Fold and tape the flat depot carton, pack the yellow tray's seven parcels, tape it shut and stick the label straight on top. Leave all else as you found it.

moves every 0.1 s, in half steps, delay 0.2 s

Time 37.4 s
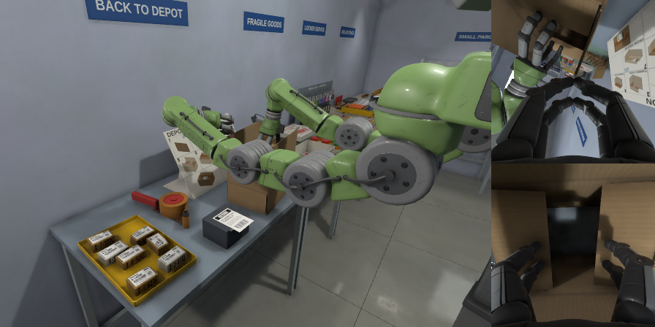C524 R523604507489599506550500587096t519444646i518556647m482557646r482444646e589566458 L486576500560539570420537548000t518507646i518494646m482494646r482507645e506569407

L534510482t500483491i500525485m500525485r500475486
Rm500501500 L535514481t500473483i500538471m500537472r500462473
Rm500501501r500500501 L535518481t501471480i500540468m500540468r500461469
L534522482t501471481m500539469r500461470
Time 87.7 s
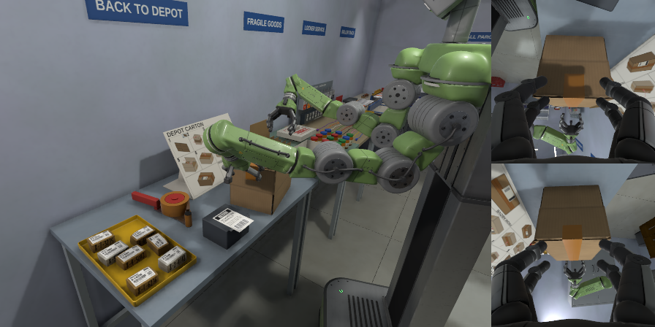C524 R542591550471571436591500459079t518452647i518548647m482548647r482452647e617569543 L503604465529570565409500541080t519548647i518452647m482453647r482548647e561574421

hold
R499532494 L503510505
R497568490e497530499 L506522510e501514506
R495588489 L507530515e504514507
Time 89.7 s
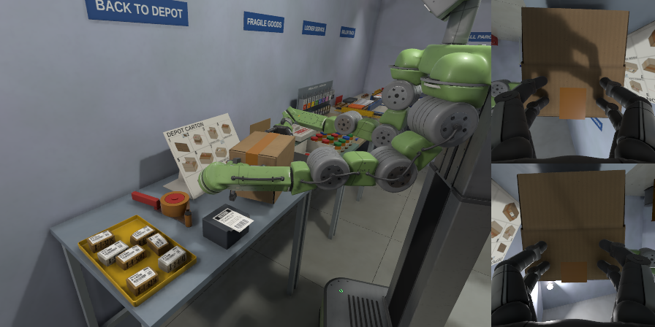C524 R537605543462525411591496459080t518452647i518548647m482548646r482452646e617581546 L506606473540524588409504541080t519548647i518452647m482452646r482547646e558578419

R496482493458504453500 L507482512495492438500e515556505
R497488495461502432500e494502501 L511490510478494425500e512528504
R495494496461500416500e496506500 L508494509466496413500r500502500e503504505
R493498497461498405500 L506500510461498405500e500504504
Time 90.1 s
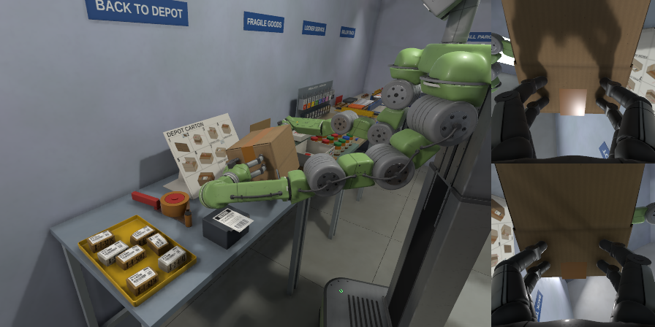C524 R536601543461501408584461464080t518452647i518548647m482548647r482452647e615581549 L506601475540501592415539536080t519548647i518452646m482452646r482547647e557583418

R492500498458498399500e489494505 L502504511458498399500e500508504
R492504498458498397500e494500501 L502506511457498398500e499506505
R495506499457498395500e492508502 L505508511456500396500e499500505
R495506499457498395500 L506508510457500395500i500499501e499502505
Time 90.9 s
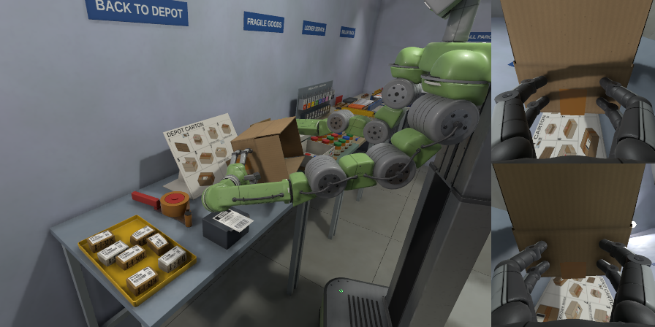C524 R533604546462500407462409515079t518452647i518548647m482547647r482451646e611581552 L506604477537499593539591485080t519548647i518452647m482452647r482548647e558584419

R492516498467498410500i500500499r500501501 L505518511464500410500e496502505
R495518499473498421500e487504506 L506520510467498422500i500499500e499502505
R496522500484500430500 L505522509466496436500e503504505
R497526502502502442500 L504528507460494457500
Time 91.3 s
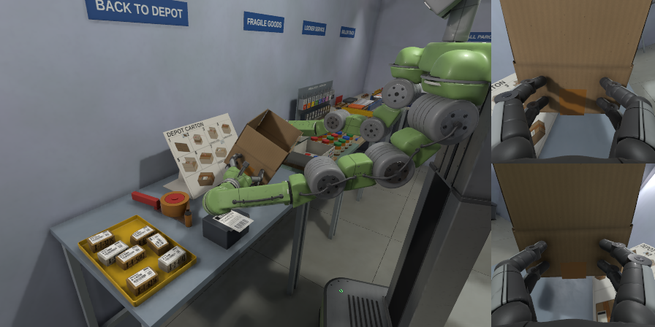C524 R532608547464501407414460533080t518452647i518548646m482548647r482452646e608581555 L505608478536500593586540467081t519548647i518452647m482451647r482548647e557585419

R498530504519502451500i500500501 L505532504452496478500
R498534501534502460500m500499500 L504536502447496494500i500500501m500501500r500499500
R498538501542500470500 L502538503447498504500
R496540500547500476500 L503540505450498510500i500501501
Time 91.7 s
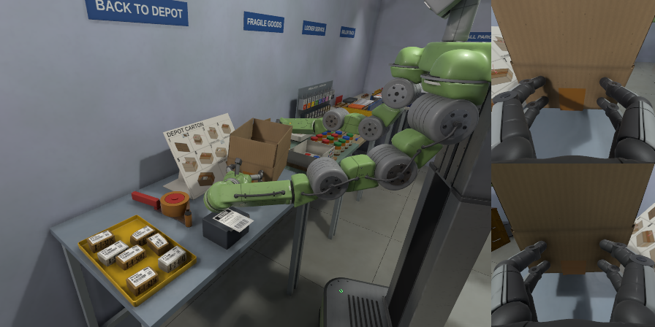C524 R531615549465519408406496535080t518452647i518548645m482549647r482453647e607580556 L505615479533520592594505465082t519548647i518450646m482451647r482549647e559586420

R496542500548498483500t501499500i500500502 L504542507453500515500
R496542498545498485500 L504544507455500515500t500499500i500502501
R497538495538498486500 L505540509462500514500
R497534495530498489500i500500501 L505534509471502510500
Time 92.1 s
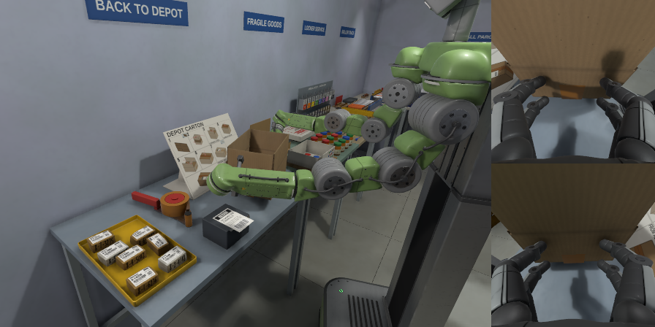C524 R531625552471552420406500535080t518452647i518548646m482548647r482453647e608580552 L504625478528553580594500467082t518548647i518451646m482452647r482548647e563587422

R496530493522498494500 L503528510479502508500
R498524492514498496500 L505524509487502506500
R499516491508498498500r500499499 L507518508493502504500t501500500i500503501
R499510491 L506510506497502502500
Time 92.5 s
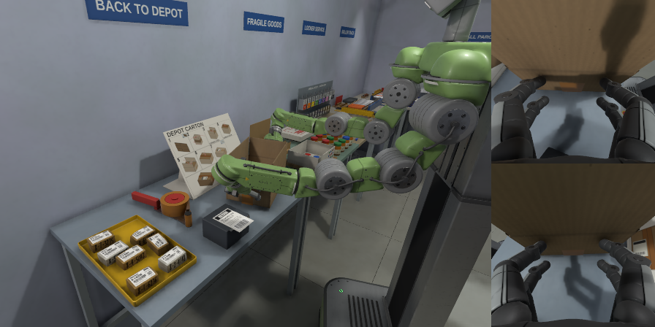C524 R530633553475569432406500534080t518452647i518548647m482548647r482453647e607583548 L504633478524569568595500467082t518548647i518450647m482452647r482548647e566589426

R499506491 L506506506i500504500
hold
hold
Ri500500499
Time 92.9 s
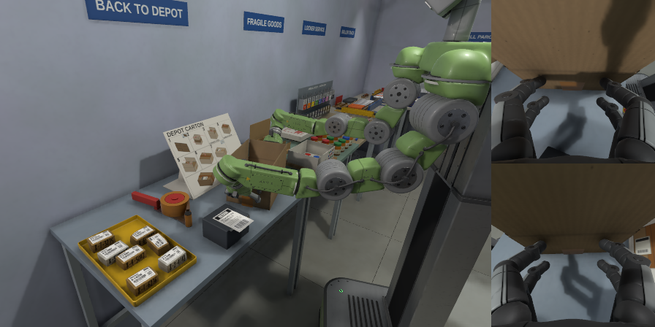C524 R530635553475570433406500534080t519452646i518548647m482548647r482452646e607584548 L504635478523571567595500467082t518548646i518451647m482452647r482548647e566590426

Li500504501
L504500502t500497500i500505500m500502500r500498500
R503496501 L497486480t500492500i500509500m500508500r500492500
R507490512i500499501 L491468454498502501500t500494500
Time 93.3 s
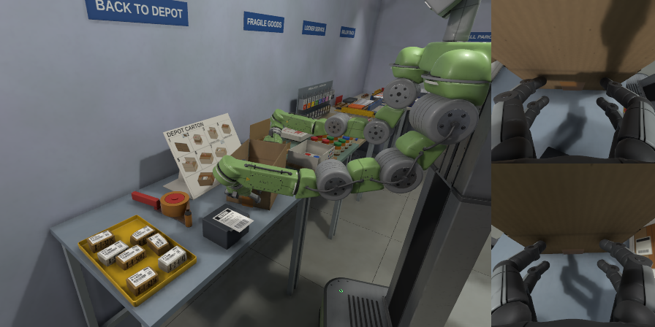C524 R530635553476570433406500534081t519451646i518548646m482548647r482452646e607584548 L504635478523571567594500467081t518548646i518451646m482452647r482548647e566590426

R512484523t500501500i500500501 L495446430498506508500t500481498i500527496m500527496r500472496
R513480525 L507436416494510518500t500468492i500544486m500544486r500455486
R512474523 L525444403491516527500t500499500i500499500m500499500r500501500
R512468521e497490514 L537460396487522533500t500507503i500487504m500487504r500513504
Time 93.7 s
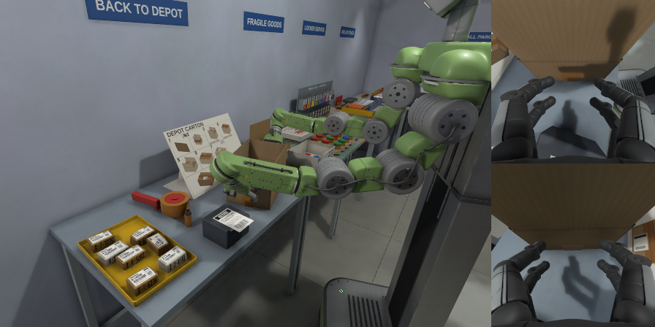C524 R531633556476570433406500534080t519452647i518548647m482548647r482452646e607583549 L502627467522572565593504464047t518533646i518471645m482470645r482529645e565587423

R510466520 L542472392484526535500t500516504i500476506m500476506r500524506
R508468516 L543478390484528535500
R505478511 L544482387480530533500m500495500
L545488389479530531500
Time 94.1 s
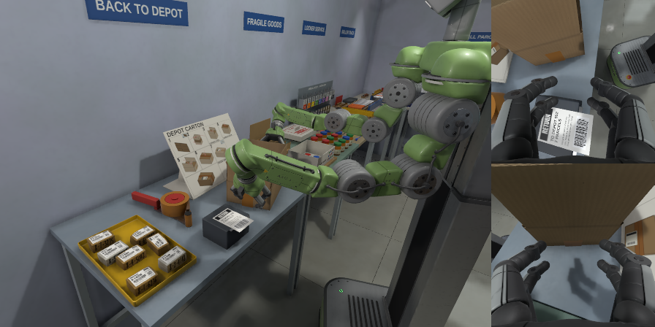C524 R533627561476571433406500534080t519452647i518548647m482548647r482452646e607580552 L509619445511582555583522450053t518535647i518466646m482466647r482534647e575586416

R502498499 L545492389479532527500
L545498389477534523500r500501500
L544504387475536520500
L544510387475536517500
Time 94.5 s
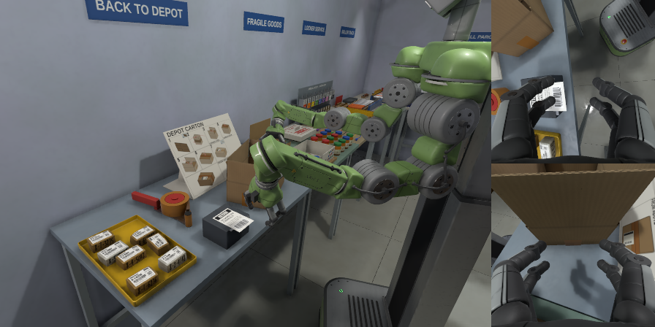C524 R534625562476570433406500534080t519452647i518548647m482548647r482452646e607578553 L518617421502591542564531430058t518537647i518463646m482463647r482537647e587583411

L543520390476536515500
L541532393474534511500
L539552399475534508500
L536568405477532505500e518554491
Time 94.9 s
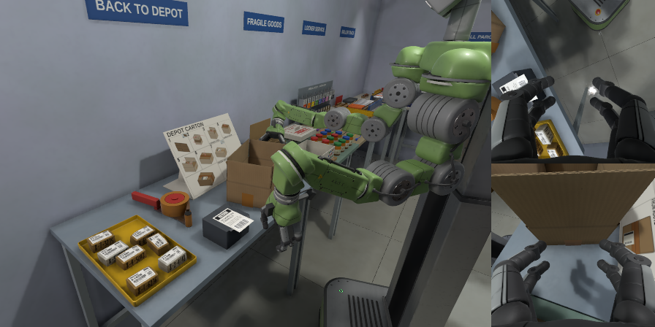C524 R534625562476571433406500534080t519452647i518548647m482548647r482452646e607578553 L526620398498597526540524412058t518537647i518463646m482463647r482537647e595582408

L534584414480528503500
L530594423482526501500e517554497
L527600430482524501500
L524602436483522499500
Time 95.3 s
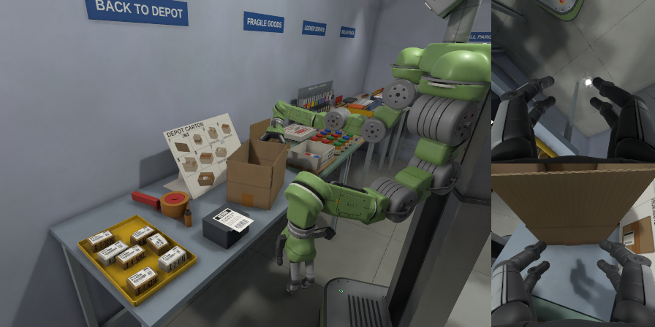C524 R534625562476571433406500534080t519452647i518548647m482548647r482452646e607579553 L533636378499599512519512402058t518537647i518463646m482463647r482537647e599594406

L520588448486518499500
L517566462490514499500
L511536479493508500500
hold
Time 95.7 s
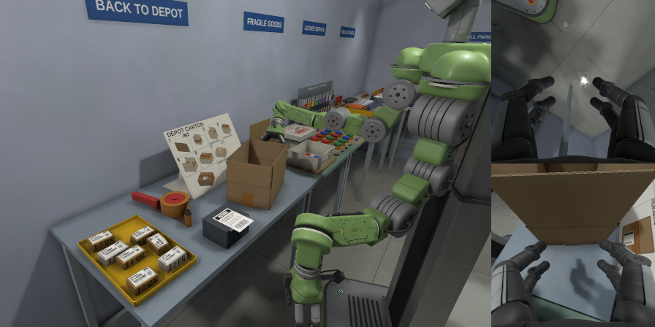C524 R534625562476571433406500534080t519452647i518548647m482548647r482452646e607579553 L537655365500600502504502400058t518537647i518463646m482463647r482537647e601605405

L502500499
hold
L502500499
hold
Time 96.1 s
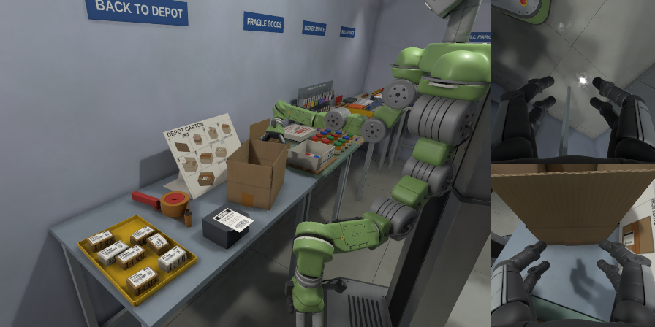C524 R534625562476571433406500534080t519452647i518548647m482548647r482452646e607579553 L538658364500600500502500400058t518537647i518463646m482463647r482537647e602607405

L500500500
L498500501
hold
L501500502
L503500501
hold
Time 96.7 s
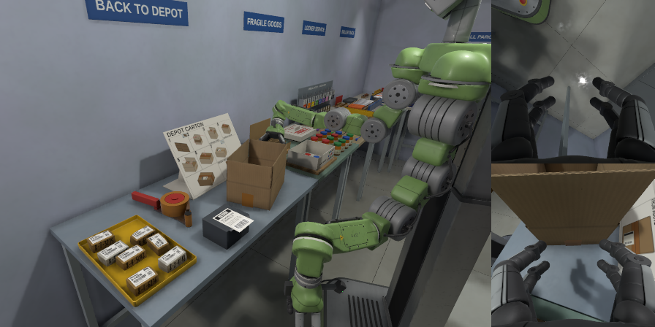C524 R534625562476571433406500534080t519452647i518548647m482548647r482452646e607579553 L538659364500600500502500400058t518537647i518463646m482463647r482537647e602607405

R502494499e497498502 L502496499e499496498
R502484499e497488502 L502484499e500484500
R502470499e498472501 L502470499e499472498
R503456501e498460501 L502456499e497464499
R504454500e498460501 L503454501e497462499
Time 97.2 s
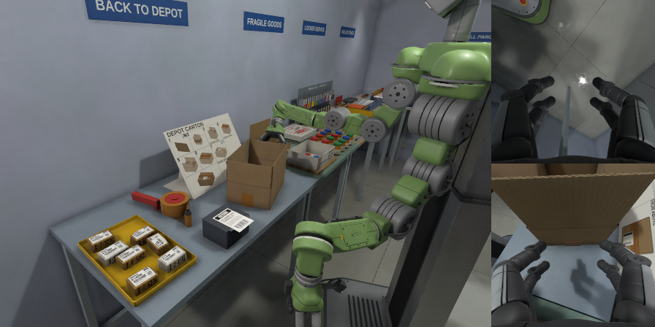C524 R534624562476571433406500534080t519452647i518548647m482548647r482452646e607578553 L538657364500600500502500400058t518537647i518463646m482463647r482537647e602606405

R502458499e497462502 L503458501e497462499
R502460499e497462502 L500462500e497462499
R502460499e497462502 L500462500e497462499
R502462499e498464501 L500464500e499462498
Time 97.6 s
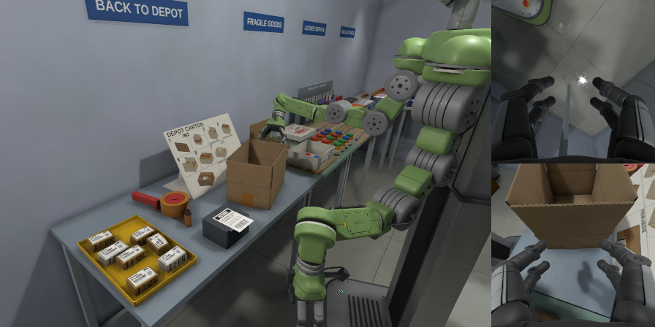C524 R534615562476571433406500534080t519452647i518548647m482548647r482452646e607569553 L538648364500600500502500400058t518537647i518463646m482463647r482537647e602598405

R502464499e498464501 L503464501e500464500
R503464501e497462502 L503462501e500464500
R503462501e497462502 L502462499e499462498
R502460499e498462501 L502462499e499462498
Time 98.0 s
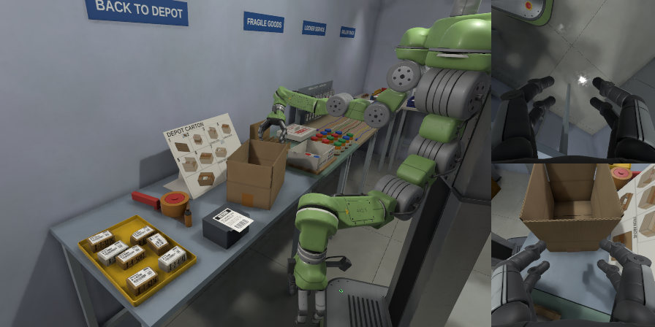C524 R533607562476571433406500534080t519452647i518548647m482548647r482452646e607561553 L538640364500600500502500400058t518537647i518463646m482463647r482537647e602590405

R503462498e498464501 L502462499e499462498
R503470498e498468501 L503470501e500466500
R503484501e497480502 L503484501e501476502
Le500490500
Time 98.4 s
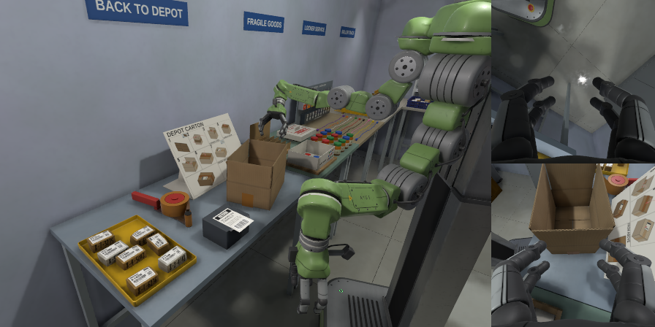C524 R534599562476571433406500534080t519452647i518548647m482548647r482452646e607553553 L538632364500600500502500400058t518537647i518463646m482463647r482537647e602582405

hold
R502498499
hold
L502498499
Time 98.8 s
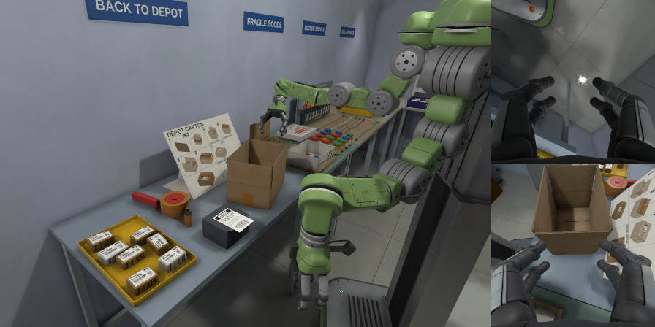C524 R534597562476571433406500534080t519452647i518548647m482548647r482452646e607551553 L538631364500600500502500400058t518537647i518463646m482463647r482537647e602579405

B501503496
B502511486
B505520474
B507529463
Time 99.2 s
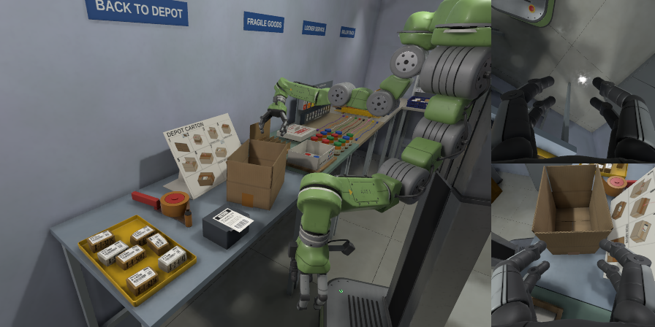C524 R534597562475570433406500534080t519452647i518548647m482548647r482452646e607551553 L537630364500600500501500400058t518537647i518463646m482463647r482537647e602579405

B509537454
B511545444
B514550436
B516555429
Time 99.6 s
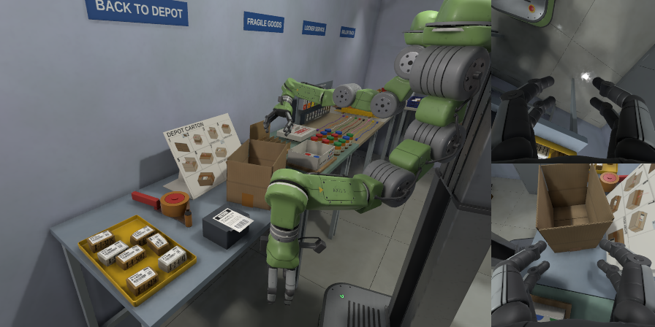C524 R540597564468570437411500545080t519452647i518548647m482548647r482452646e611551547 L519630367500600499489500401058t518537647i518463646m482463647r482537647e590579400

B516558425
B517561422
B518562421
B518562421
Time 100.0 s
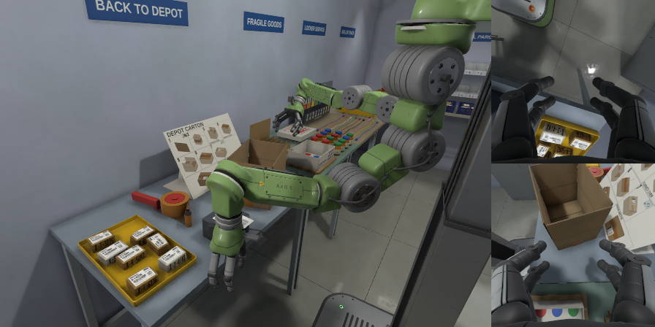C524 R551597565455571445423500563080t519452647i518548647m482548647r482452646e616551535 L489630378500600500468500405058t518537647i518463646m482463647r482537647e566579395

B517559423
B516557427
B514552433
B513547439
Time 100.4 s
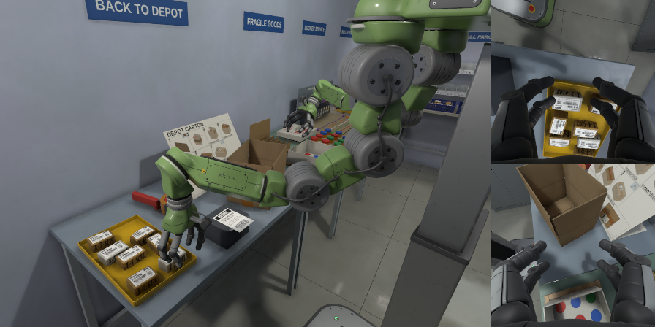C524 R562597564444571457439500579080t519452647i518548647m482548647r482452646e619551519 L458631396500600500447500415058t518537647i518463646m482463647r482537647e538579395

B511540448
B508533458
B506525468
B504516479
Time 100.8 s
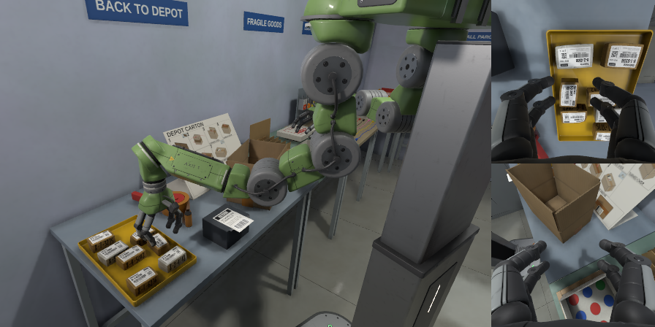C524 R571597562437571467454500589080t519452647i518548647m482548647r482452646e619551507 L439631414500600500433500425058t518537647i518463646m482463647r482537647e517579400

B501507491
hold
hold
hold
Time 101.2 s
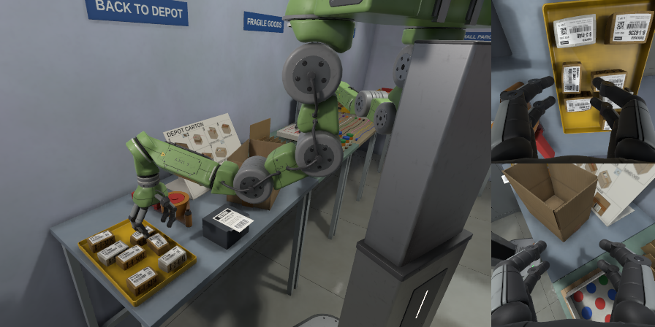C524 R573597561436571471459500591080t519452647i518548647m482548647r482452646e619551503 L434631420500600499430500429058t518537647i518463646m482463647r482537647e509579403

hold
hold
L494528501502498499500t500498500i500501500m500502500r500498500
L495554503502496499500t500496500i500505500m500505500r500495500
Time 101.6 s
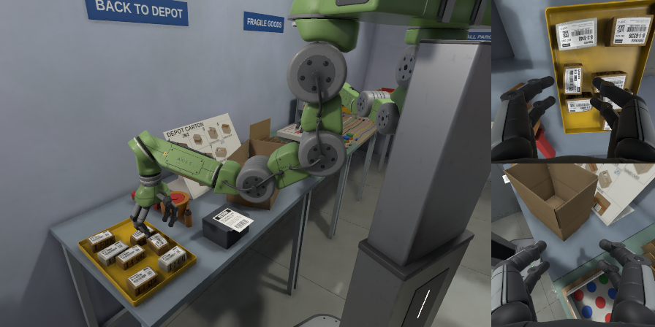C524 R574597561435570471458500591080t519452647i518548647m482548647r482452646e619551503 L436630420500600499430500429058t518537647i518463646m482463647r482537647e509579403

L498558501t500499500i500501500m500502500r500498500
L500546500
L502534499t500501500r500501500
L502522499
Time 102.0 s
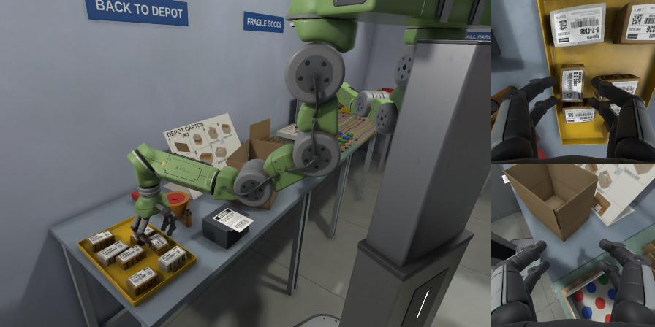C524 R574597561436571471458500591080t519452647i518548647m482548647r482452646e619551503 L434641421501600500431501428054t518535647i518465646m482466647r482534647e509582403

L501510497
L501502497
Lr500501500
L502500499
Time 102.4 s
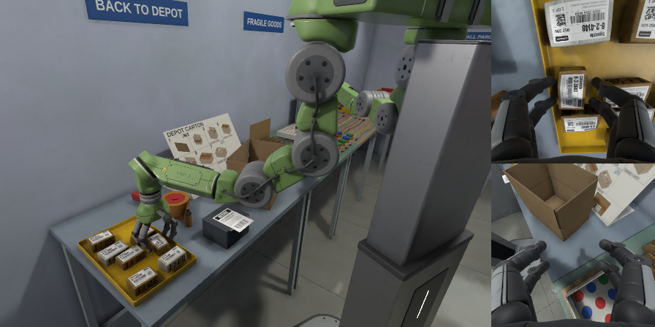C524 R574597561436571471458500591080t519452647i518548647m482548647r482452646e619551502 L434645421500600500431500428055t518535647i518464646m482465647r482535647e509583403

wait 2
Lt500495500i500505500m500505500r500495500
hold
Lt500495500m500505500r500495500
Lt500495500i500504500m500505500r500495500
Lt500495500i500505500m500505500r500495500
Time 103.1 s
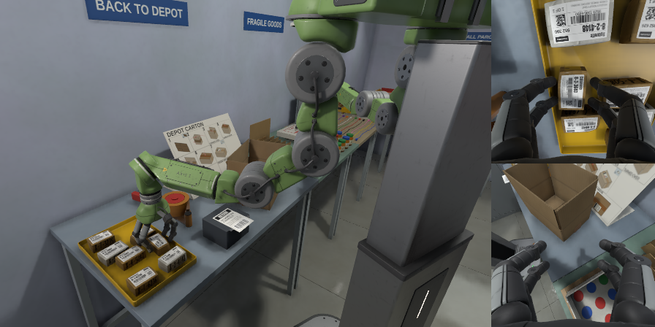C524 R574597561436571471458500591080t519452647i518548647m482548647r482452646e619551503 L434645421500600500431500428049t518532647i518467646m482468647r482532647e509583403

Lt500495500m500501500r500499500
Lt500497499m500505499r500496499
Lt500494498i500509498m500510497r500490497
Lt500491497i500514496m500516496r500485496
Lm500515496
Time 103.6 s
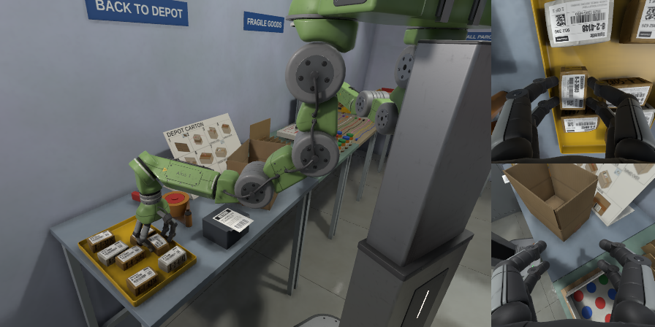C524 R574597561436571471458500591080t519452647i518548647m482548647r482452646e619551503 L434645421500600500431500428042t518528647i518470647m482471647r482529647e509583403

Li500513497r500487497
Lm500513497
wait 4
L502498499
hold
hold
L502464499
L503430505
